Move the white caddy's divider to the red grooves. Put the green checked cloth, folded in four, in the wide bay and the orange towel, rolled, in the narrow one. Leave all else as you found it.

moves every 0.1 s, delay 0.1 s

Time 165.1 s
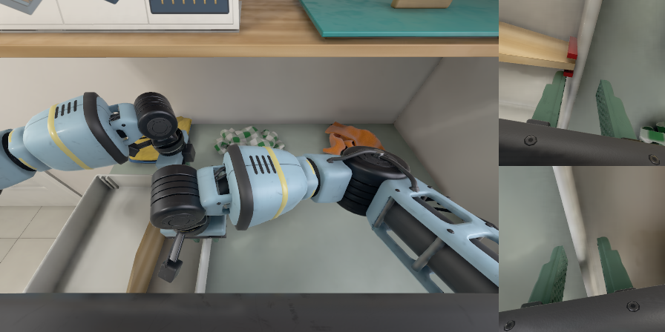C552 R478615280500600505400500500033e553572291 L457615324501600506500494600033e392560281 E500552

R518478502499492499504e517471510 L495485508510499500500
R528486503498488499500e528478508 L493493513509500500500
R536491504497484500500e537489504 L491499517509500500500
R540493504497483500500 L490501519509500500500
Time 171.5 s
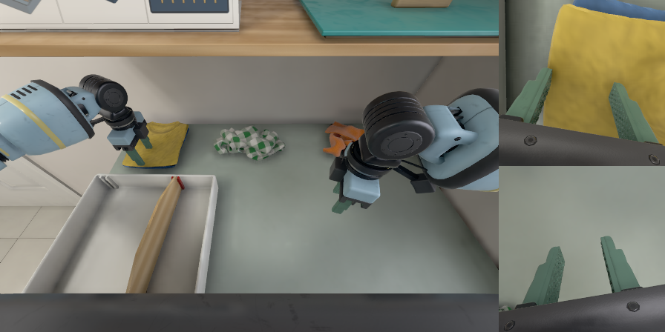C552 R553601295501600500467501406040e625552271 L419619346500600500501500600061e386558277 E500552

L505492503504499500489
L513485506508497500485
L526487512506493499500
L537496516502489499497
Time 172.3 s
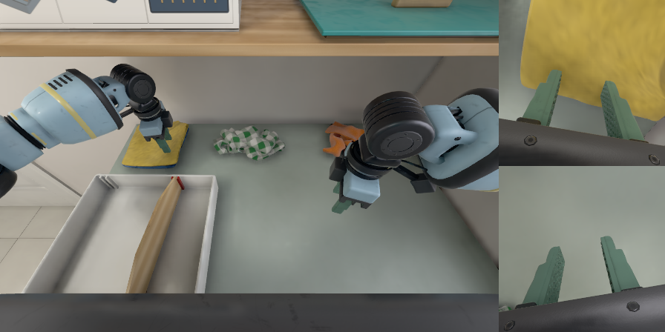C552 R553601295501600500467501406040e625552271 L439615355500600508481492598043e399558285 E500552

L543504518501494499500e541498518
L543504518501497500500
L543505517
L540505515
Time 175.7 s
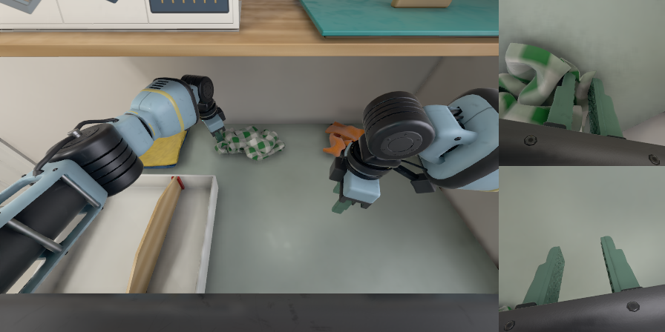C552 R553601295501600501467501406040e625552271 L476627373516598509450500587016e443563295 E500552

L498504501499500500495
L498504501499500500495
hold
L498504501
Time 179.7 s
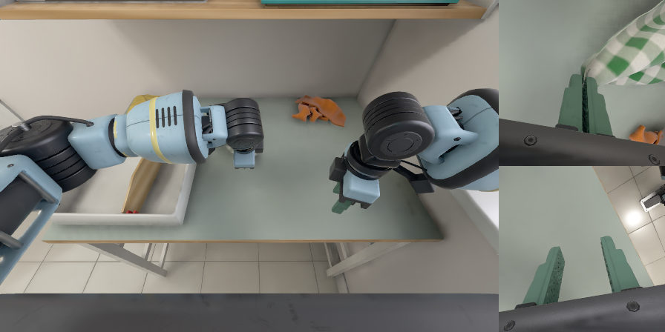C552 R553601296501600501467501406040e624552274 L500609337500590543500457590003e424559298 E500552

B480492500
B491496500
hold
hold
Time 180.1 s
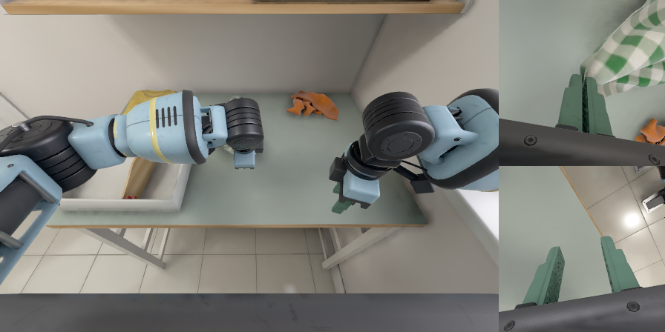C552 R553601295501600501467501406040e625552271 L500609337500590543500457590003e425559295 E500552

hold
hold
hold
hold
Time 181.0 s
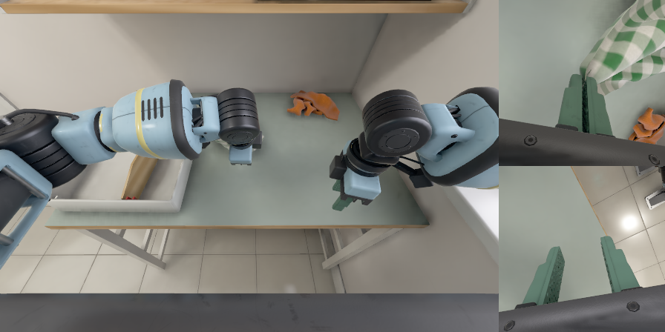C552 R554602298501600501474501403040e625552271 L499600335504589545506455589003e422555295 E500552

R504503513500489501500 L497452488504512500500e484474497
R504504513499489501500 L497451489504513499500e485473496
R504503512500490500500 L498451491504513498500
R503502511500491500500 L499451494504512498500
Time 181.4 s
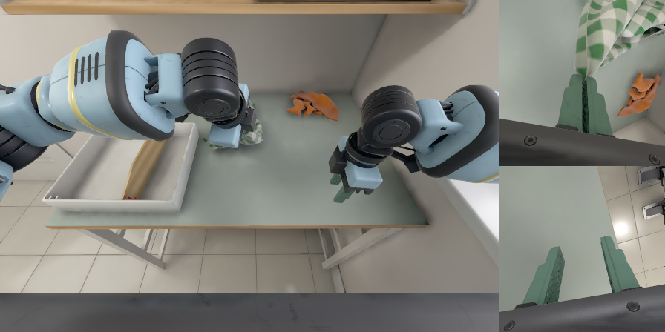C552 R555603304500600500491500400040e625553271 L497579330514586549522449583003e414544293 E500552

R502501511500493500500 L501450498504512497500
R501501510500495500500 L503450501504513496500
R501500509500496500500 L504450504505514495500
R500500508501497500500 L505450506506514495500
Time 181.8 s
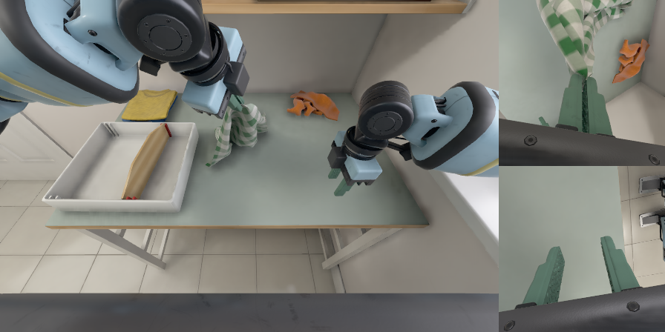C552 R556604308500600499502499400040e624553272 L498557328527582551535443574003e410536291 E500552

R500500508501498500500 L506449507505513495500e497483497
R500500508500498500500 L506449506505513495500e499482496
R500500508500497500500 L506449506506514494500
R500500508500497500500 L506450506505514494500
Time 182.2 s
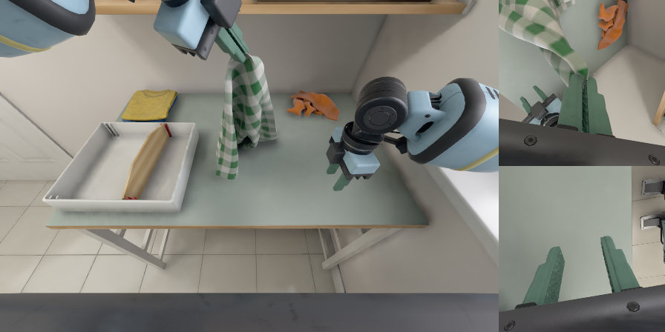C552 R556604312500600500506500400040e623553274 L500535331544575550544434561003e409529290 E500552

R500499509500497500500 L506449506505513495500
R500500508500497500500 L506449505506513495500
R500500508500498500500 L505449505506514494500
R500500508500498500500 L505450505505514494500
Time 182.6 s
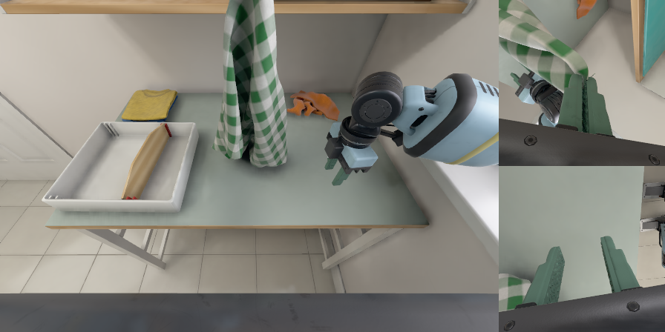C552 R556604316500600500511500401040e621553275 L503509334561566544550425543003e414521290 E500552

R500500508500497500500 L505450505505513495500e517480498
R500500508500497500500 L506449504506513495500e520477497
R500500508500497500500 L506448504506513494500e523476496
R500500508 L505453504505513494500
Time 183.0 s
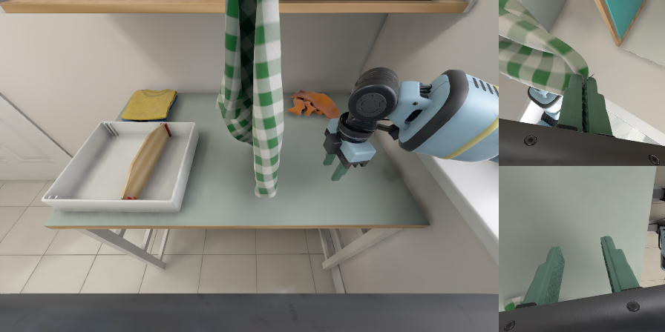C552 R556604319500600499515499401040e620553276 L505489335573559535552419528003e421514289 E500552

R500501505501499500500 L503472503503508497500
hold
L500499500
hold
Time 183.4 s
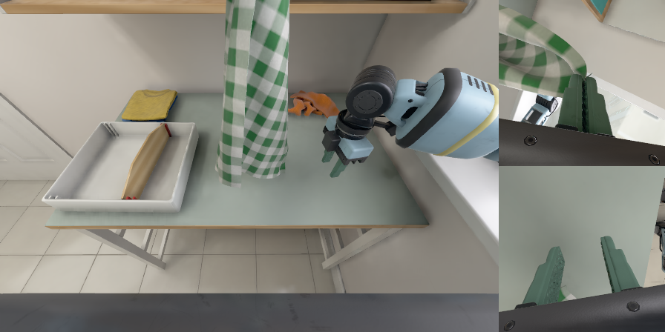C552 R556604322500600500517500401040e619553277 L506476336580554528550416518003e428507287 E500552

hold
hold
L500500501
L499500501
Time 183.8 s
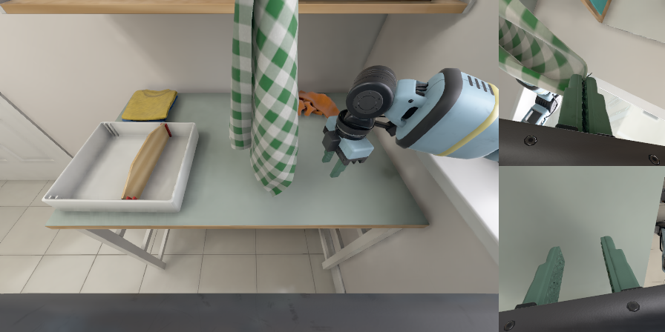C552 R556604322500600500517500401040e619553277 L506476336579553529550416518003e428507287 E500552

hold
hold
hold
hold
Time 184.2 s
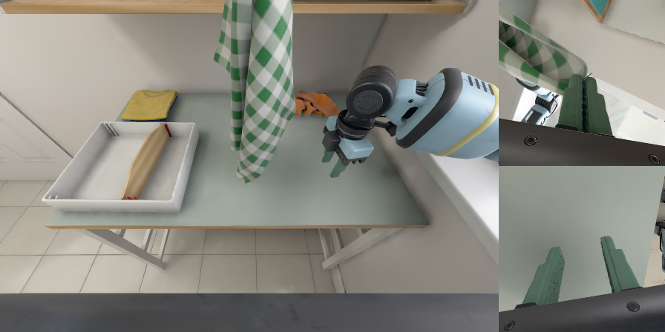C552 R556604322500600500517500401040e619553277 L506476337579553529550416518003e428507287 E500552

L495513499499500502500
L490526497498500505500
L485531496498500507500
L482529494498500508500
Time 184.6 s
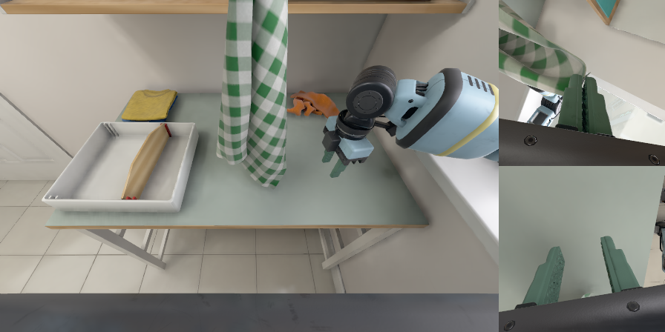C552 R556604322500600500517500401040e619553277 L504482336577557528553418520003e425511289 E500552

L479529493497500508500
L478528494497500508500e478511497
L476529494497500508500
L476528493497501508500
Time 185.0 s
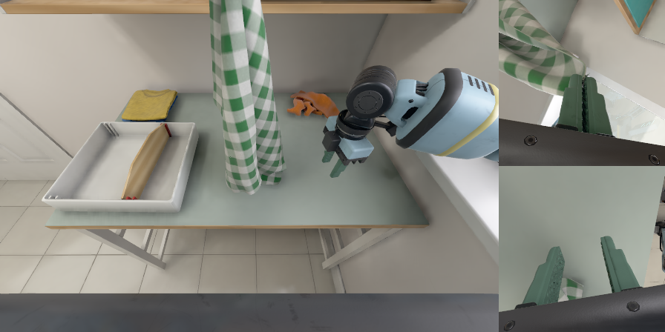C552 R556604321500600500517500401040e619553277 L495495334570566526562425523003e416516289 E500552

L476529493497501508500
L478526494497500508500
L486516497
hold
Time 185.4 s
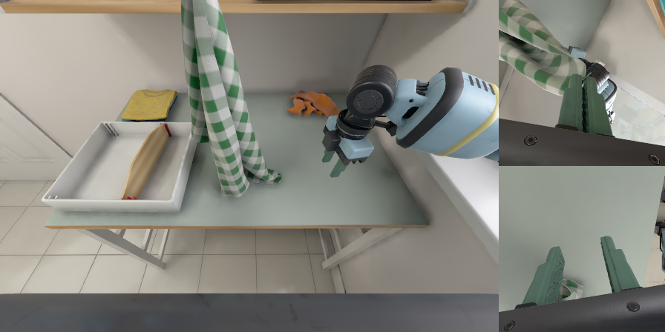C552 R556604321500600500517500401040e619553277 L485507331562575523571434525003e408522287 E500552

hold
L501500500
hold
hold
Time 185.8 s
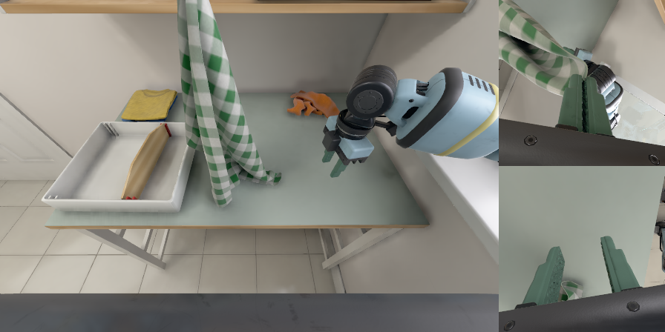C552 R556604321500600500517500401040e619553277 L484508330561576523572435526003e407522287 E500552

hold
hold
hold
hold
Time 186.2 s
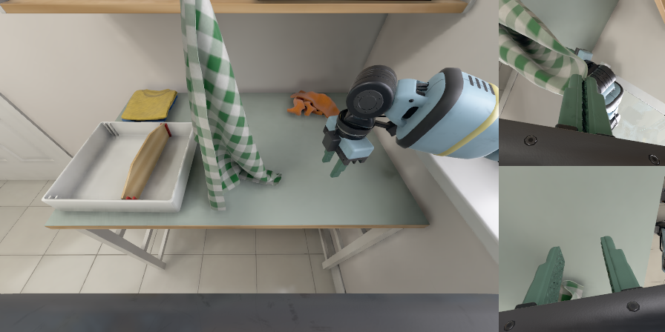C552 R556604321500600500517500401040e619553277 L484509330561576523572435526003e407522287 E500552

hold
hold
hold
hold
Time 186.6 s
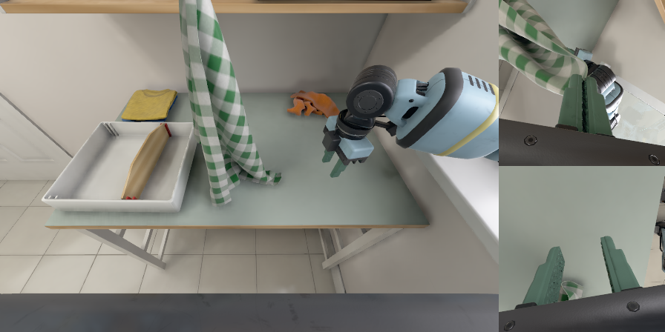C552 R556604321500600500517500401040e619553277 L484508330561576523572435526003e407522287 E500552

hold
hold
hold
hold
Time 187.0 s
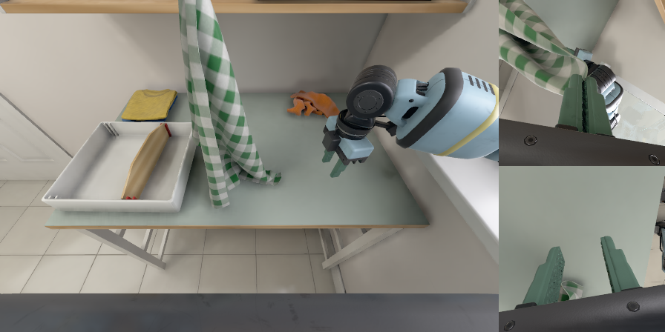C552 R556604321500600500517500401040e619553277 L484508330561576523572435526003e407522287 E500552

hold
hold
hold
hold
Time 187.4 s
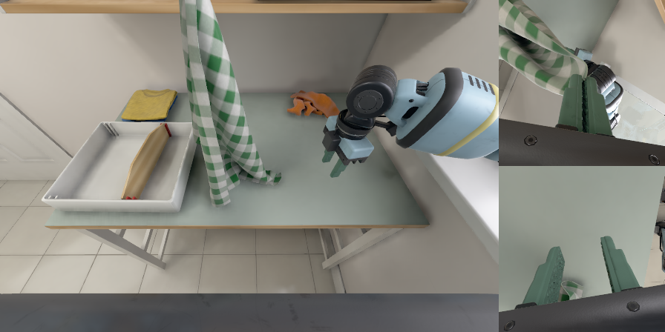C552 R556604321500600500517500401040e619553277 L484508330561576523572435526003e407522287 E500552

hold
hold
hold
hold
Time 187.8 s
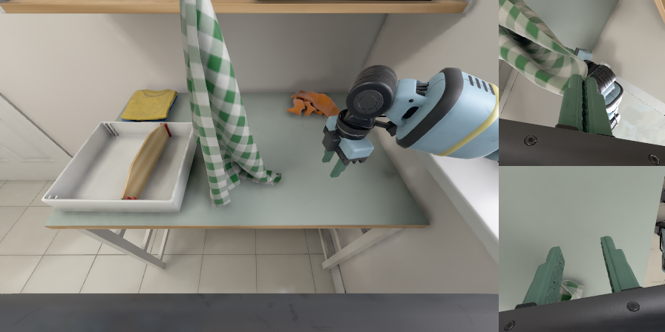C552 R556604321500600500517500401040e619553277 L484508330561576523572435526003e407522287 E500552

hold
hold
hold
hold
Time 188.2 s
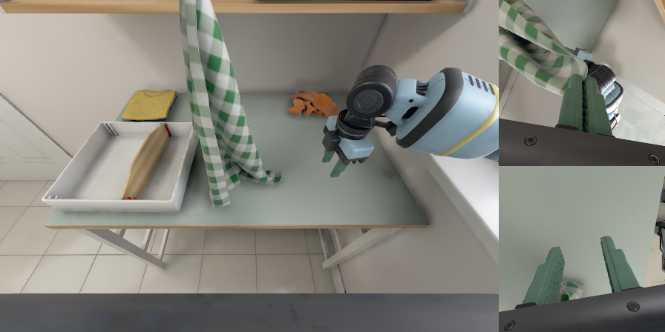C552 R556604321500600500517500401040e619553277 L484508330561576523572435526003e407522287 E500552

hold
hold
hold
hold
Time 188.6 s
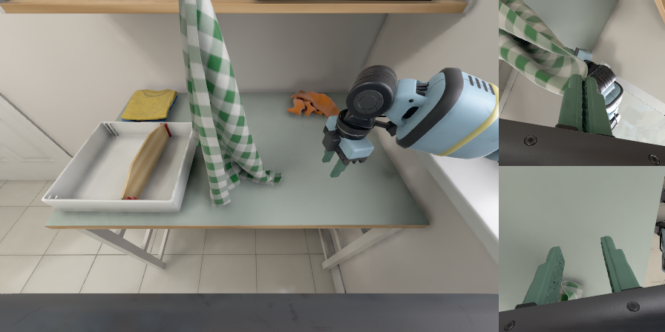C552 R556604321500600500517500401040e619553277 L484508330561576523572435526003e407522287 E500552

hold
hold
hold
hold
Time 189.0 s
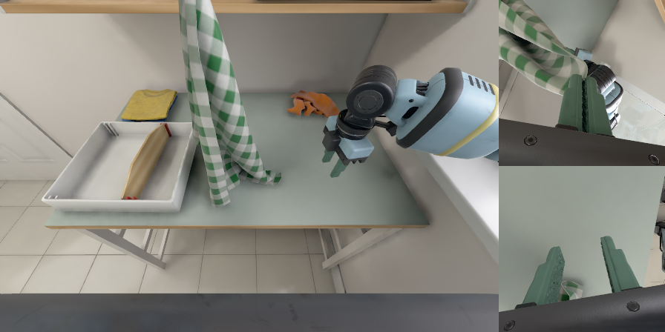C552 R556604321500600500517500401040e619553277 L484508330561576523572435526003e407522287 E500552

hold
hold
hold
hold
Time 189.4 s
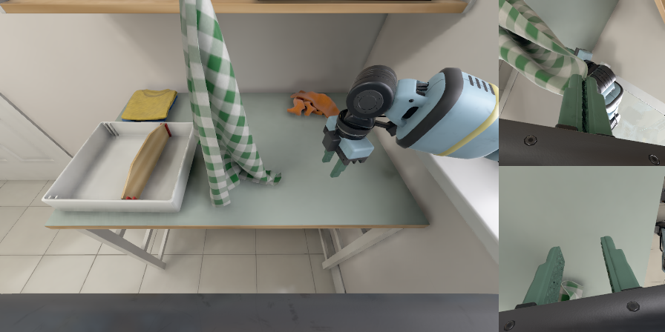C552 R556604321500600500517500401040e619553277 L484508330561576523572435526003e407522287 E500552

R491503504500504500500 L498499506
R482507507500508500500 L496499512
R478509509499509500500e482502513 L495499515499500501500
R478509509500509500500 L495498515
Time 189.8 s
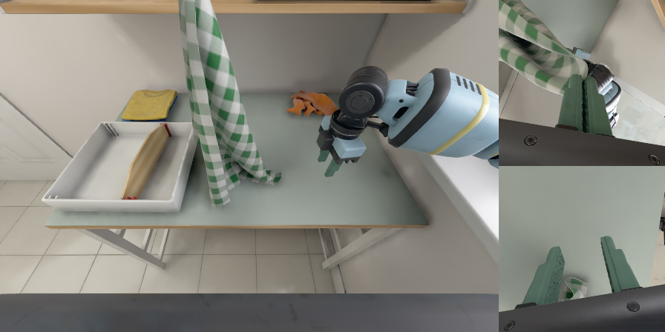C552 R552605323500600500511500401040e616554279 L483508333561576523572435526003e408522288 E500552

R479508509500510500500 L495498514
R479509508500510500500 L495498514
R479508509500510500500 L495498515
R479508509500509500500 L495498515
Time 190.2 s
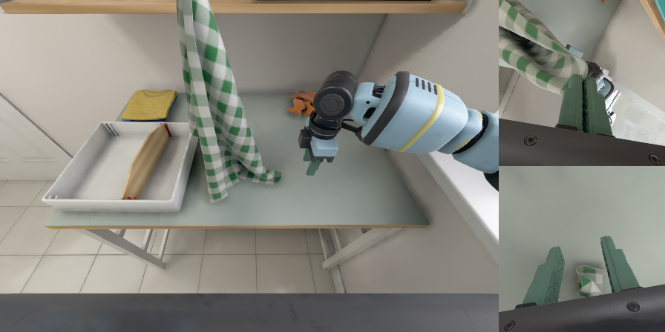C552 R543609327500600499496499400040e607556285 L481508339560577522572436526003e411521288 E500552

R479508509501509500500 L495499514500500500500
R479508509501510500500 L496499514
R479509508500510500500 L496499514
R478509508500509500500 L495498514
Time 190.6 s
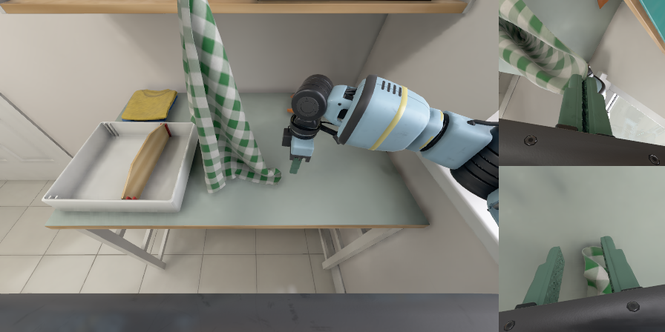C552 R534612331500600500481500402040e598558289 L479507346560577522572436526003e414519289 E500552

R478508509500509500500 L495498515
R480507508500509500500e480501506 L495499514500500500500
R488505505 L498500508
R497501502501502500500
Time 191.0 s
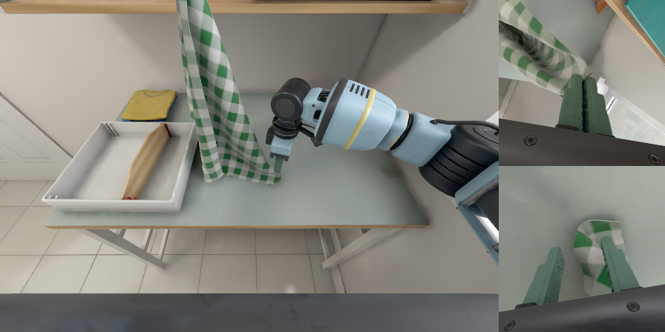C552 R523616335500600499467499406040e587560292 L476506353560577521572436526003e419516289 E500552

hold
hold
hold
hold
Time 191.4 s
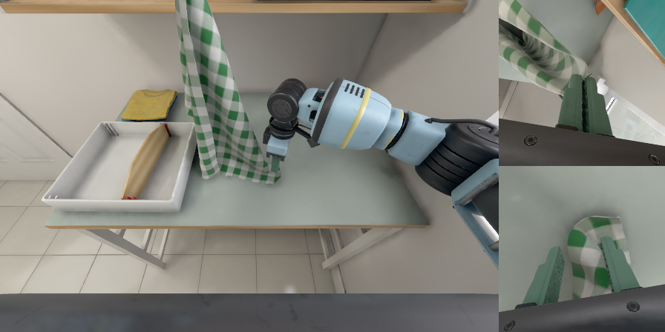C552 R523616335500600500466500406040e587560292 L476506353560577522572436526003e419516289 E500552

hold
hold
hold
hold
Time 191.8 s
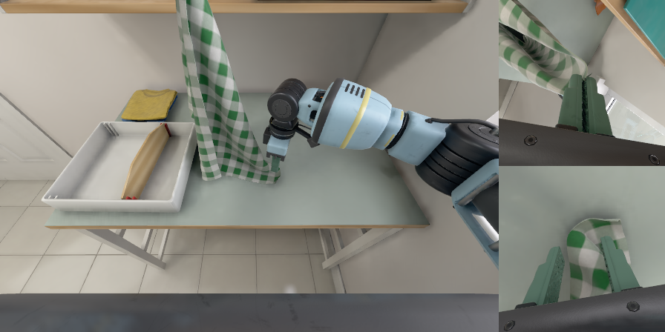C552 R523616335500600500466500406040e587560292 L476506353560577522572436526003e419516289 E500552

hold
hold
hold
hold
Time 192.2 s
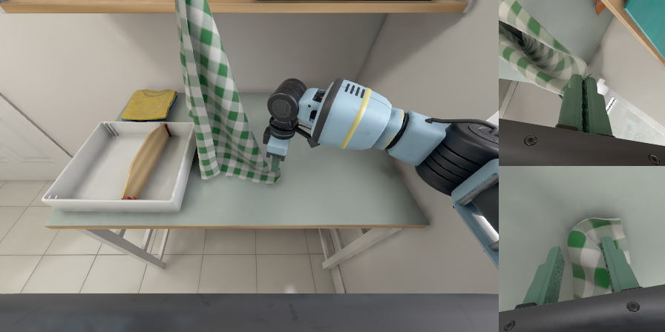C552 R523616335500600500466500406040e587560292 L476506353560577522572436526003e419516289 E500552

R492507491500496500500
R485513481500492500497
R483516478500491500500
R485516481500492501500
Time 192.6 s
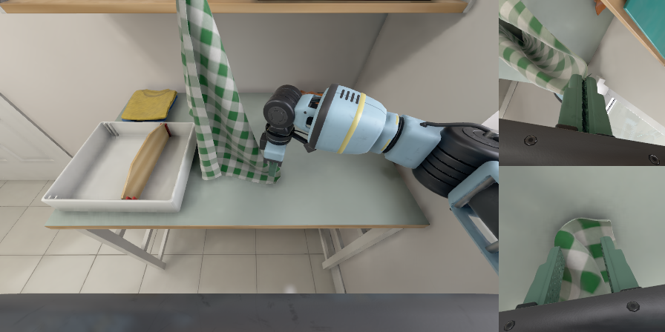C552 R520619331500600500472500404037e587562292 L476506353560577522572436526003e419516289 E500552

R490516490500495501500
R497517499500498500500
R501512508
R502506512
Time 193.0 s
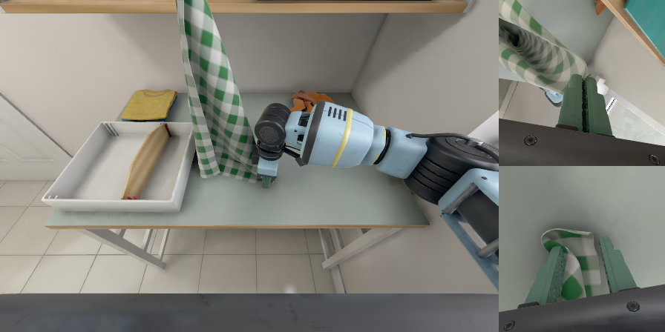C552 R516626326500600500479500402037e585566292 L476506353560577522572436526003e419516289 E500552

R503505509
R502505505499500500503
R502505502
hold
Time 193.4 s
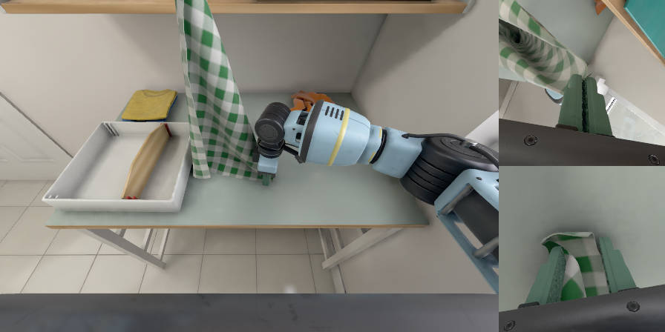C552 R516627330499600500480500402038e583566292 L476506353560577522572436526003e419516290 E500552

hold
hold
hold
hold
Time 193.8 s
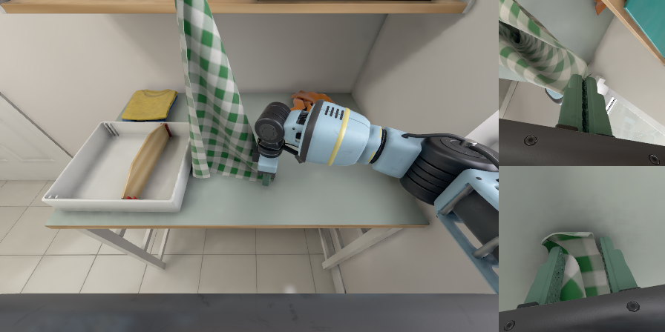C552 R516627330499600500480500402038e584566292 L476506353560577522572436526003e419516290 E500552

hold
R502504502
R502504502500501500495
R502504501
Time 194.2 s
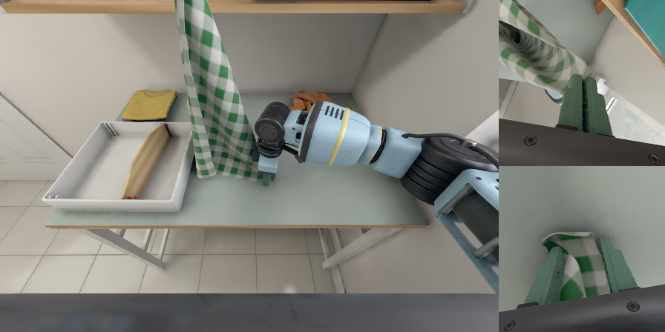C552 R516627330499600500480500402038e584566292 L476506353560577522572436526003e419516290 E500552

R501504499499500499490 L500500501
R501503498499500499500
R500503496499500500495
hold
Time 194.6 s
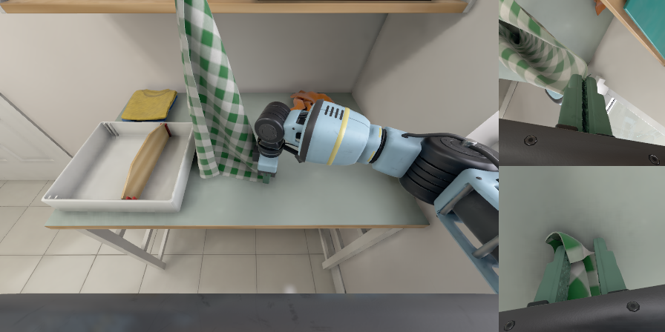C552 R516627330500600501480501402021e584566292 L476506353560577522572436526003e419516289 E500552

R500504497499500500494
R500504497
R500504496499500500494
R500503496
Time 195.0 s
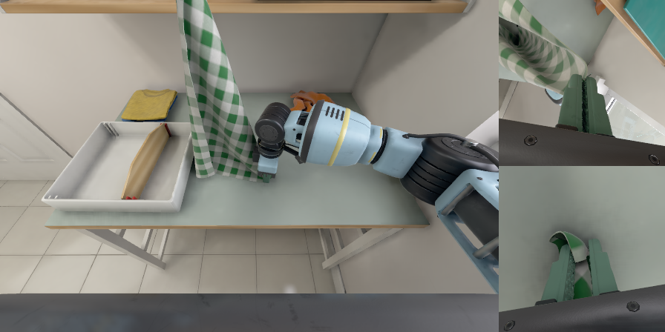C552 R516627330500600501480501402016e584566292 L476506353560577522572436526003e419516289 E500552

R500504496498500500494
R500504497498500500495
R500504498
R500504498
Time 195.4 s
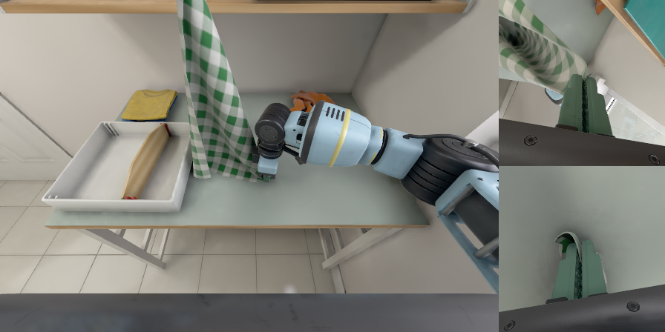C552 R516627329499600500480500402004e584566292 L476506353560577522572436526003e419516289 E500552

hold
hold
hold
hold
